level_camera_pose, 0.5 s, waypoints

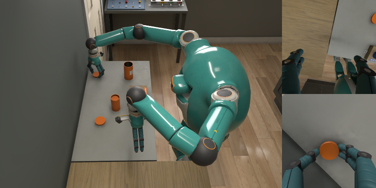R -284 1098 1279, 1 100 0, 84 0 -54, 47, tips 0 -33 146, 12 31 147, -12 32 147. L -9 890 640, 0 100 0, -17 0 98, 126, tips 0 75 145, 12 -74 147, -12 -74 147. Base. Camera 1119, 1 71 70, 100 -1 0
R429775570501600500584500446047t500500500i500500500m500500500 L498723410500600500483500598126t500500500i500500500m500500500 B500500500

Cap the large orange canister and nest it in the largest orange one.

R430771567501600500584500446028t500538484i500470489m500470490
